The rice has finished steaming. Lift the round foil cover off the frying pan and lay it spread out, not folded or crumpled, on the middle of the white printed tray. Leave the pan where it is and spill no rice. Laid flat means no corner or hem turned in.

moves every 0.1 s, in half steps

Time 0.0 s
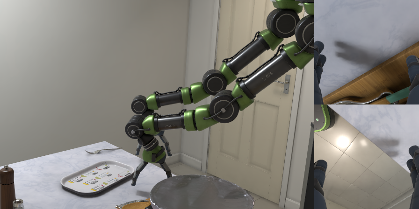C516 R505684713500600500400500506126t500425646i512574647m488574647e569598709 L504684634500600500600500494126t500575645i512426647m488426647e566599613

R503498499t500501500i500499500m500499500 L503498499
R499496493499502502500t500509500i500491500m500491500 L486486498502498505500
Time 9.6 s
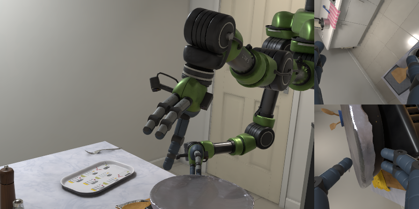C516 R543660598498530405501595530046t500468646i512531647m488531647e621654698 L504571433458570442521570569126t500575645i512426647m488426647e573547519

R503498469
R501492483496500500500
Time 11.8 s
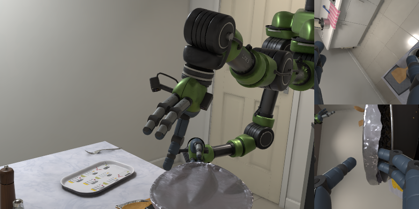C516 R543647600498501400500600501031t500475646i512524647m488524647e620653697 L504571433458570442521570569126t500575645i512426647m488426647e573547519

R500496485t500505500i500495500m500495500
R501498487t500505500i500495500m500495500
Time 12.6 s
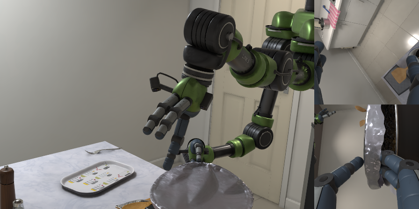C516 R543647597497500400500600500008t500487646i512513647m488513647e619653696 L504571433458570442521570569126t500575645i512426647m488426647e573547519

Rt500505500i500495500m500495500
R504498502t500505500i500495500m500494500
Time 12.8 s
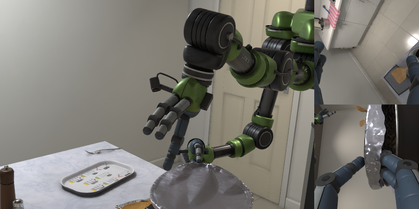C516 R542647597497500400500600500003t500490646i512510647m488510647e619653696 L504571433458570442521570569126t500575645i512426647m488426647e573547519

Rt500505500i500495500m500494500
R502494501t500506500i500494500m500494500
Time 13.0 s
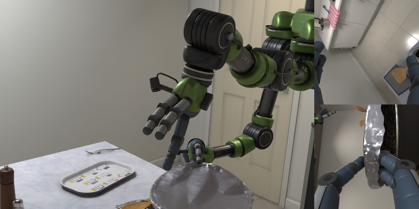C516 R543647597497500400500600500000t500493646i512508647m488507647e619653696 L504571433458570442521570569126t500575645i512426647m488426647e573547519

R502480496t500506500i500494500m500494500
R503462493i500493499m500494499
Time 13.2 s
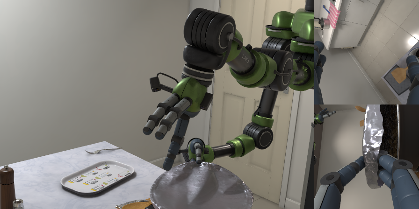C516 R543646597497500400500600500000t500494647i512506648m488506648e619653695 L504571433458570442521570569126t500575645i512426647m488426647e573547519

R503444488t500507497i500495497m500494497
R502430481t500511495i500491496m500490496
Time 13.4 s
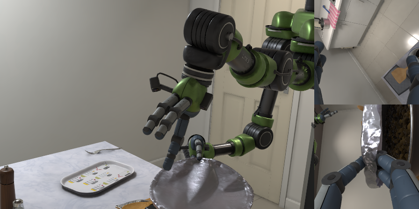C516 R543643596498500400500600500000t500494647i512505648m488506648e619653695 L504571433458570442521570569126t500575645i512426647m488426647e573547519

R502416472t500514493i500489495m500488495
R501404465m500488495
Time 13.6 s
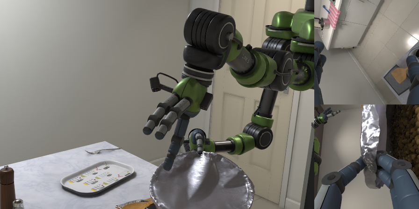C516 R543634593498500400500600500000t500495647i512505648m488505648e618653694 L504571433458570442521570569126t500575645i512426647m488426647e573547519

R501398459
R502398453
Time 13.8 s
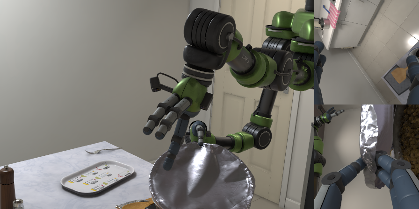C516 R542625589498500400500600500000t500495647i512505648m488505648e616652692 L504571433458570442521570569126t500575645i512426647m488426647e573547519

R501400445
R501404439
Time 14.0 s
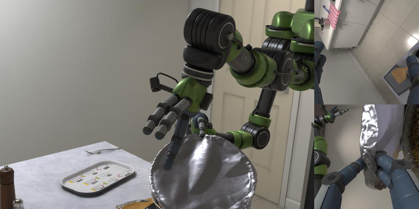C516 R542616584498500400500600500000t500495647i512505648m488505648e613651689 L504571433458570442521570569126t500575645i512426647m488426647e573547519

R502410433
R503414427
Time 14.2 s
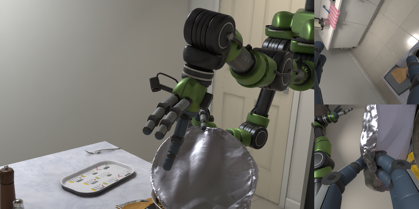C516 R542607578498500400500600500000t500495647i512505648m488505648e609649685 L504571433458570442521570569126t500575645i512426647m488426647e573548519

R501420421
R499422420
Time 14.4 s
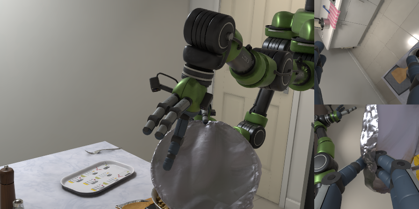C516 R542600570498500400500600500000t500495647i512505648m488505648e605646679 L504571433458570442521570569126t500575645i512426647m488426647e573548519

R501418426
R502412433
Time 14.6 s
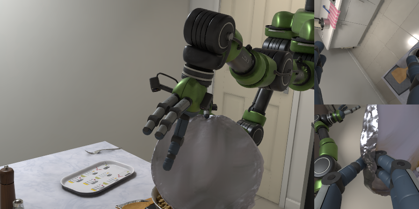C516 R542593563498500400500600500000t500495647i512505648m488505648e602643674 L504571433458570442521570569126t500575645i512426647m488426647e573548519

R503404446
R502402461
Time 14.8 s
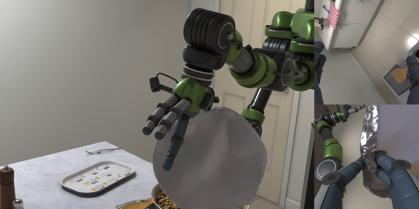C516 R541585557498500400500600500000t500495647i512505648m488505648e598639668 L504571433458570442521570569126t500575645i512426647m488426647e573548519

R502408477
R504420486
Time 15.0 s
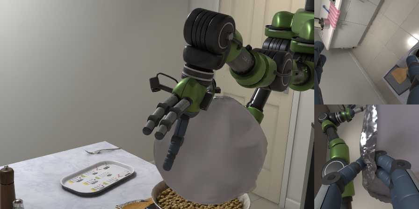C516 R541576554498500400500600500000t500495647i512505648m488505648e596636664 L504571433458570442521570569126t500575645i512426647m488426647e573548519

R502448495
hold
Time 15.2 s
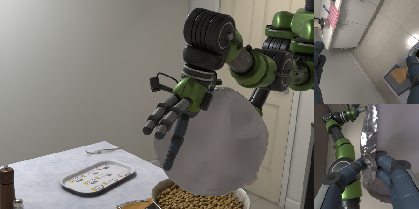C516 R541571553498500400500600500000t500495647i512505648m488505648e594634662 L504571433458570442521570569126t500575645i512426647m488426647e573548519

R503492503
hold
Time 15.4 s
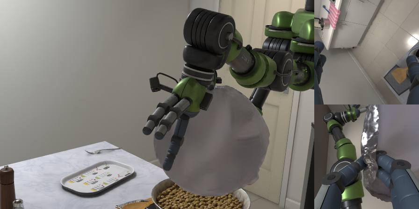C516 R541570553498500400500600500000t500495647i512505648m488505648e594634662 L504571433458570442521570569126t500575645i512426647m488426647e573548519

hold
hold
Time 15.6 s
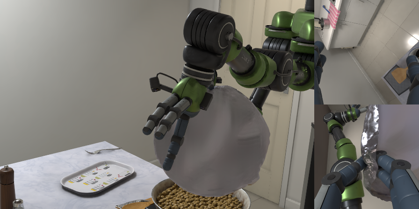C516 R541570553497500400500600500000t500495647i512505648m488505648e594634662 L504571433458570442521570569126t500575645i512426647m488426647e573548519

hold
hold
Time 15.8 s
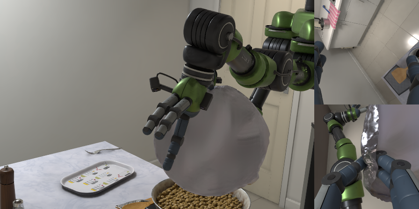C516 R541570553497500400500600500000t500495647i512505648m488505648e594634662 L504571433458570442521570569126t500575645i512426647m488426647e573548519

hold
hold
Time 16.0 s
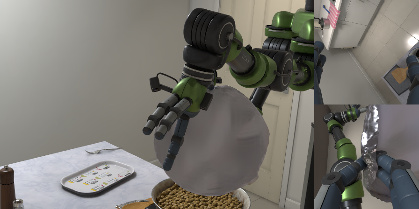C516 R541570553497500400500600500000t500495647i512505648m488505648e594634662 L504571433458570442521570569126t500575645i512426647m488426647e573548519

R477500527500506500500
R451500550500514500500
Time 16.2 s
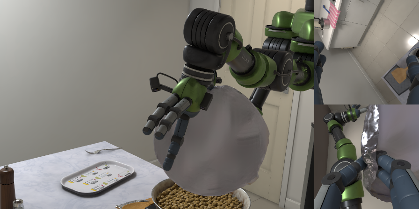C516 R540570554497500400500600500000t500495647i512505648m488505648e593634662 L504571433458570442521570569126t500575645i512426647m488426647e573548519

R427500572500520500500
R417500581500524500500
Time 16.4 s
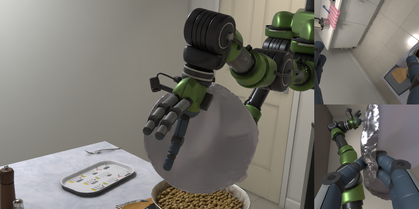C516 R535570558492500400500600500000t500495647i512504648m488505648e592635665 L504571433458570442521570569126t500575645i512426647m488426647e573548519

R411502584500524500500
R410504586500526500500
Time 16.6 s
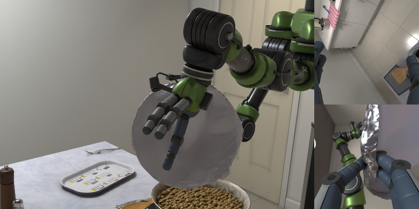C516 R525570568483500401500600500000t500495647i512504648m488505648e591635669 L504571433458570442521570569126t500575645i512426647m488426647e573548519

R410504586500526500500
R410504586500526500500
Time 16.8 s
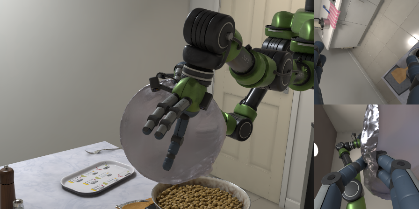C516 R516571575475500403500600500000t500495647i512504648m488505648e589636672 L504571433458570442521570569126t500575645i512426647m488426647e573548519

R410504586500524500500
R408506585500524500500
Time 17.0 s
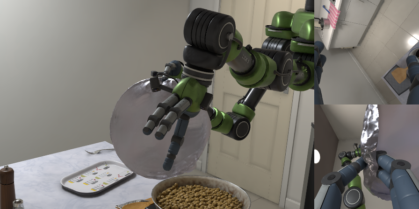C516 R509571581469500405500600500000t500495647i512504648m488505648e587636675 L504571433458570442521570569126t500575645i512426647m488426647e573548519

R408508585500526500500
R408510585500526500500
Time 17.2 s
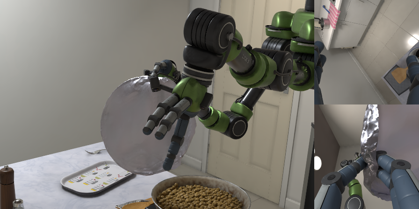C516 R498572591460500408500600500000t500495647i512504648m488505648e585636678 L504571433458570442521570569126t500575645i512426647m488426647e573548519

R410510586500524500500
R410512586500524500500
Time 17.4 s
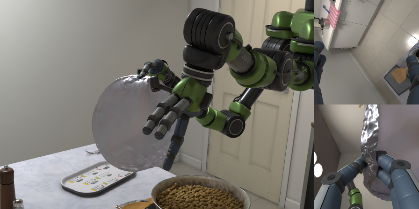C516 R491573597455500411500600500000t500495647i512504647m488505648e583635680 L504571433458570442521570569126t500575645i512426647m488426647e573548519

R411514585499524502500
R409518584500524500500
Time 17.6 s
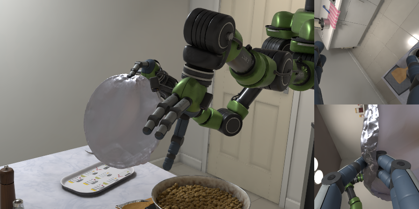C516 R480575606447500415500600500000t500495647i512504647m488505648e581634683 L504571433458570442521570569126t500575645i512426647m488426647e573548519

R409520584500524500500
R411522585500522500500
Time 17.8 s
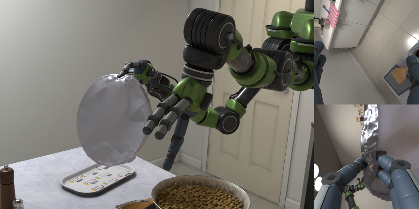C516 R474576612442500418500600500000t500495647i512504647m488505648e578633685 L504571433458570442521570569126t500575645i512426647m488426647e573548519

R412526583500522500500
R412530583500522500500
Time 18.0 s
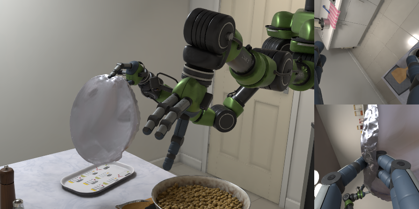C516 R463579621436500423500600500000t500495647i512504647m488505648e575631687 L504571433458570442521570569126t500575645i512426647m488426647e573548519

R414538582500522500500
R417548581500520500500
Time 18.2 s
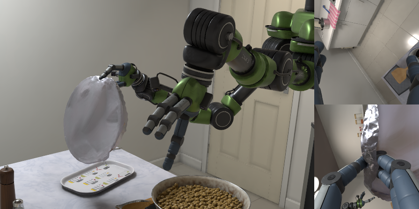C516 R454583629431500428500600500000t500495647i512504647m488505648e573630689 L504571433458570442521570569126t500575645i512426647m488426647e573548519

R422558574500518500500
R426570570500518500500
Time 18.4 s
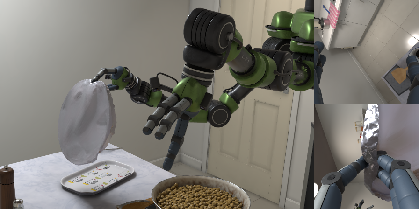C516 R446588636427500432500600500000t500495647i512504647m488505648e570627691 L504571433458570442521570569126t500575645i512426647m488426647e573548519

R435584560500516500500
R445598554500514500500
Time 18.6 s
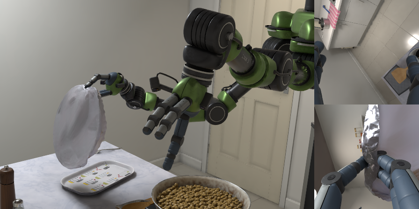C516 R440596642423500436500600500000t500495647i512504647m488505648e567625693 L504571433458570442521570569126t500575645i512426647m488426647e573548519

R459604541500510500500
R472608531500508500500
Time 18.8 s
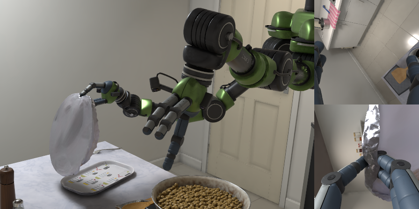C516 R435606646421500439500600500000t500495647i512504647m488505648e565623694 L504571433458570442521570569126t500575645i512426647m488426647e573548519

R485600519
R492586512
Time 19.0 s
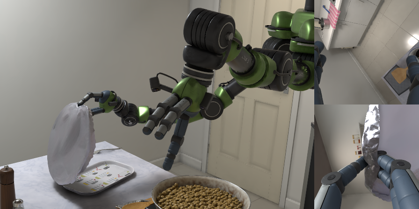C516 R433615648420500440500600500000t500495647i512504647m488505648e563620694 L504571433458570442521570569126t500575645i512426647m488426647e573548519

R499552506
hold
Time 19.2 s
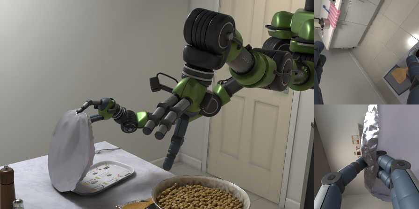C516 R432622648420500440500600500000t500495646i512504647m488505648e560617694 L504571433458570442521570569126t500575645i512426647m488426647e573548519

hold
hold
